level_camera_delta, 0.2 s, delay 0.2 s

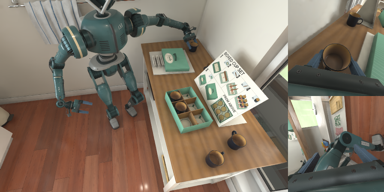R -459 1008 671, 86 50 12, -48 86 -14, 110. L 474 791 1231, 41 56 -71, -87 0 -50, 74. Base. Camera 1616, 0 78 62, 100 0 0

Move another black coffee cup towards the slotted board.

R500500500 L500500500500500500519
